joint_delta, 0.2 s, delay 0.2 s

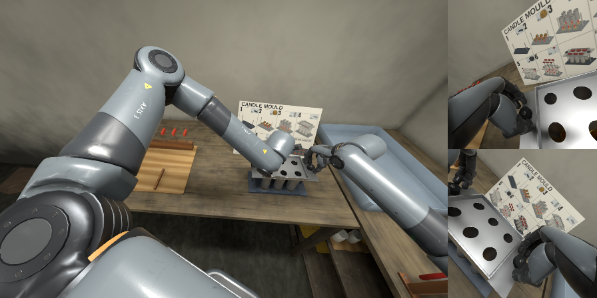R joints 46 45 -47 97 54 -62 17, 650 -113 151, -1 -2 -100, 82 57 -2, 34, tips 16 22 124, 26 71 125, 6 72 125, -13 40 64. L joints 102 46 -114 114 68 -79 143, 560 103 154, 0 -1 -100, -65 -76 1, 34, tips 17 -21 124, 26 -72 125, 6 -71 125, -13 -40 64. Torso joints 629. Base. Head 27 45. Camera 123 36 647, 63 32 -70, 46 -89 0

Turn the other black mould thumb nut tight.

R512508507479592518368499t500500500i500499500m500500500r500500503 L500467514462568458556499t500499500i500500499m500500500r500500503 B500500500
